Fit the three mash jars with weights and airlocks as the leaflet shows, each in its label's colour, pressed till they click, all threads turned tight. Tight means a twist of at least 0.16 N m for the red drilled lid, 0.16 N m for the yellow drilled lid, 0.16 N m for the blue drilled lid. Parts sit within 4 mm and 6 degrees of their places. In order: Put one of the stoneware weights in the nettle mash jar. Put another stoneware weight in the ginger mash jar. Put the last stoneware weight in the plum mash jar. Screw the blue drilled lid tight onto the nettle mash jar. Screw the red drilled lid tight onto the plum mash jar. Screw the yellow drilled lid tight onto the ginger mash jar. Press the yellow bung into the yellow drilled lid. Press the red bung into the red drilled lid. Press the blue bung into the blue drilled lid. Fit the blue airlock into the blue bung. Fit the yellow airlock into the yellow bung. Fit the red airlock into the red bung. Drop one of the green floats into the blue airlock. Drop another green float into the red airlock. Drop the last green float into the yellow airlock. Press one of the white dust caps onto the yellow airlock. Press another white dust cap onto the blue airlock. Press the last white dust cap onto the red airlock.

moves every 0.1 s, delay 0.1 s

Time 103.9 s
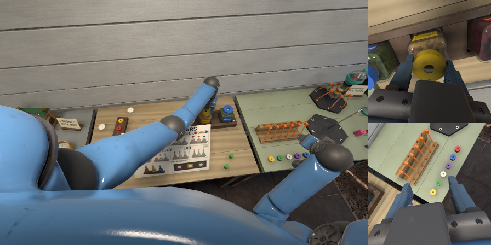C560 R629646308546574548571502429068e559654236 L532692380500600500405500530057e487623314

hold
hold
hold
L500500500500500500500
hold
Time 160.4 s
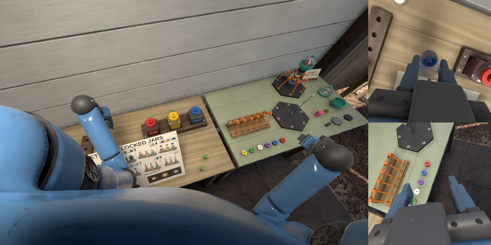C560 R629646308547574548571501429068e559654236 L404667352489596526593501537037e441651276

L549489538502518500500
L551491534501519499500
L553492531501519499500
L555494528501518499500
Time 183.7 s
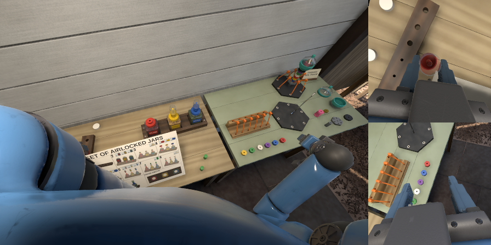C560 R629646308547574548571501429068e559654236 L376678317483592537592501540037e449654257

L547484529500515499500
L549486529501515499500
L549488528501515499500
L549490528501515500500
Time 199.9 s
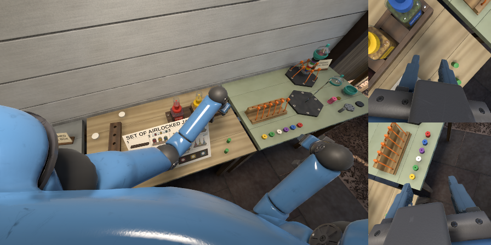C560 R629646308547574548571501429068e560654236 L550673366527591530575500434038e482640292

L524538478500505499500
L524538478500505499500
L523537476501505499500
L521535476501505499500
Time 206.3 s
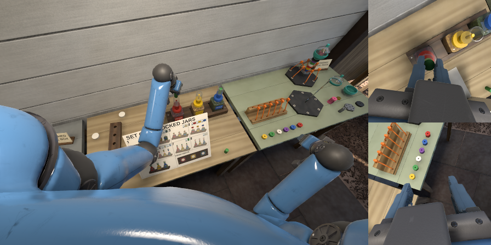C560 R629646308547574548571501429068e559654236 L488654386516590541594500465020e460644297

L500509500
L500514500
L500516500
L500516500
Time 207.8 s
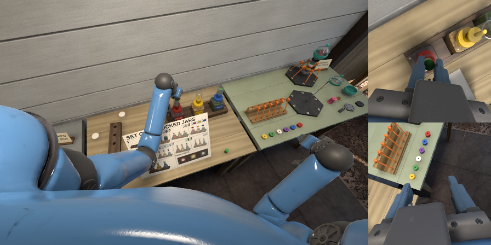C560 R629646308547574548571501429068e559654236 L488665386516590541593500465020e459646292

hold
hold
hold
hold
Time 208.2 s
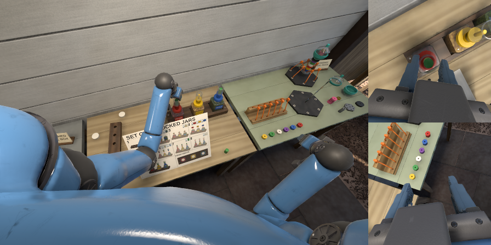C560 R629646308547574548571501429068e559654236 L488665386516590541593500465038e459646292

hold
L501497499
L504492498499501501500
L513491495498503501500
L526495491496505502500
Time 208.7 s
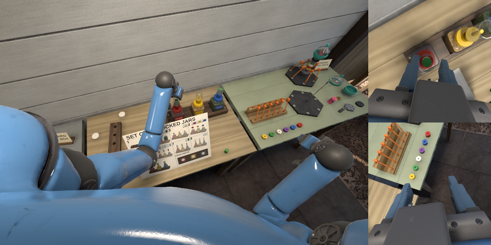C560 R629646308547574548571501429068e559654236 L490663385516590540593500463038e460646293

L539501487494508503500
L548506484492511504500
L551511482492511504500
L550516481492511504500
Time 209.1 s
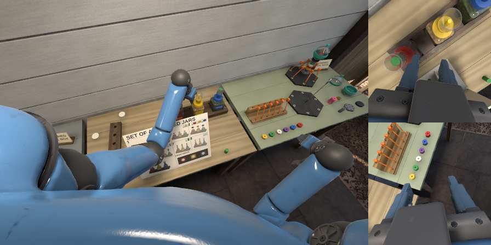C560 R629646308547574548571501429068e559654236 L508664379516594529587501451038e467643296

L548519480493511504500
L546520479494511504500
L544522477494511504500
L542524474494511504500
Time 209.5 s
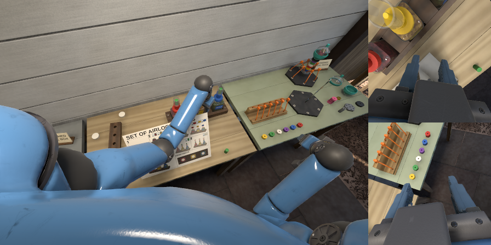C560 R629646308547574548571501429068e559654236 L529673370513598516578501437038e477639298

L539526470495511504500
L535526468496510504500
L531527465497510504500
L528528462497509503500
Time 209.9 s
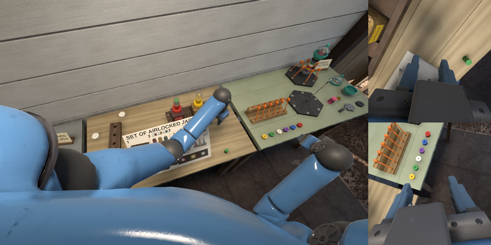C560 R629646308547574548571501429068e559654236 L548686354507600507565501424038e487637294

L524529460497508503500
L522529459497508503500
L519527461498508503500
L517525464498507502500
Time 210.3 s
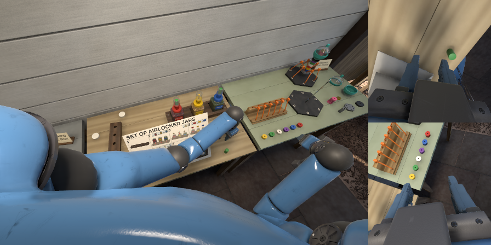C560 R629646308547574548571501429068e559654236 L557698338503600502556501417038e491637290

L513521470498505502500
L510514479499504502500
L506508488
L502503495499501500500
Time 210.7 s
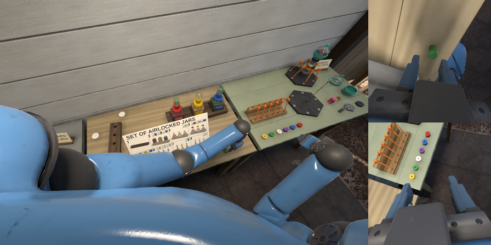C560 R629646308547574548571501429068e559654236 L562706327499600501550501413038e495636285

hold
hold
hold
L500507500
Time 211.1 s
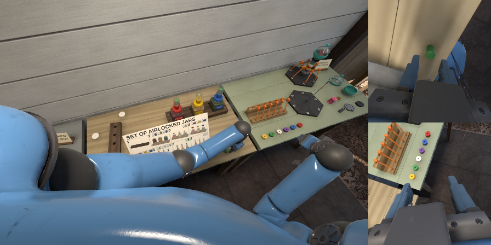C560 R629646308547574548571501429068e559654236 L562707326499600500549500413038e495636285

L501514500500500499500
L501516500
L501515500
L501512500
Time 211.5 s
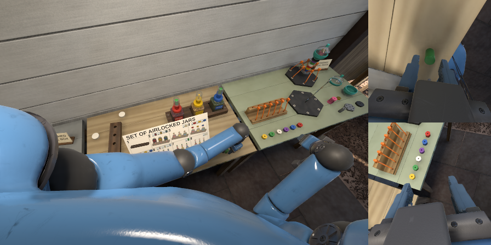C560 R629646308547574548571501429068e559654236 L563713326500600500549500413038e496635286

L500507500
L500503500
hold
hold
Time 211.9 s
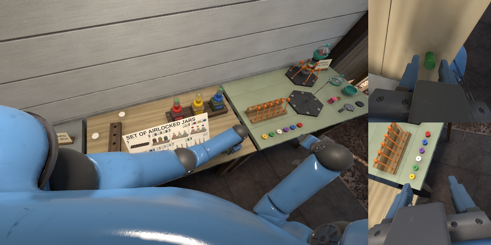C560 R629646308547574548571501429068e559654236 L563715326500600500549500413038e497634286

hold
L499500499500500500478
hold
L500500500
hold
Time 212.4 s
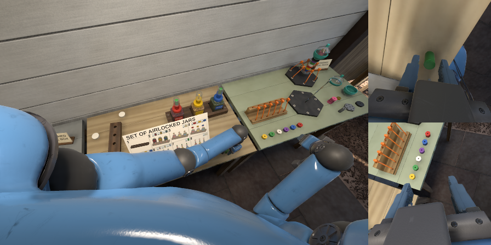C560 R629646308547574548571501429068e559654236 L563716326500600500549500413038e497635286

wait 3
L500500500500500500495
L500499500
L500497500
L500494500
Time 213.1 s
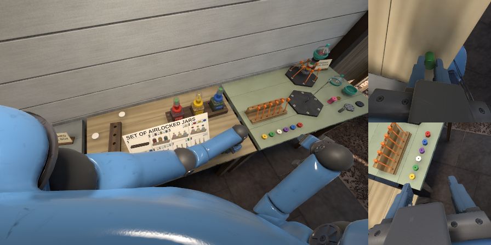C560 R629646308547574548571501429068e559654236 L563715326500600500549500413020e497634286

L499490500
L497482504500499500500
L493473511500497500500
L488466521500495500500
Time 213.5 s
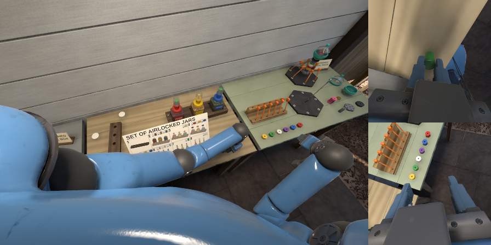C560 R629646308546574548571501429068e559654236 L562711327500600500550500413020e496636286

L481463530500493500500
L478462536500492501500
L477463538500492501500
L477464538500491500500
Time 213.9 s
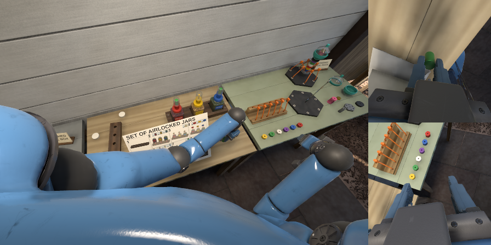C560 R629646308546574548571501429068e559654236 L555695339500600500558500419020e492636290

L477464538500491500500
L477464538500491501500
L477465538500491501500
L476466539500491500500
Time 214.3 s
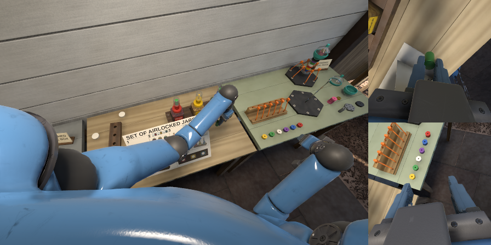C560 R629646308546574548571501429068e559654236 L545678356500600500569500427020e490632299

L476467541500491500500
L475469541500492501500
L474471542500491501500
L475476542500491500500
